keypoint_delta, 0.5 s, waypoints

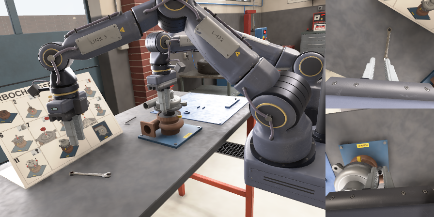R -17 257 794, 0 100 0, -63 0 -78, 14. L -264 256 579, 0 100 1, 21 -1 98, 22. Base. Camera 394, -3 32 95, 100 10 0

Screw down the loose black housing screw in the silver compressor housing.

R501500502491500505510500494 L500500500 B500500500
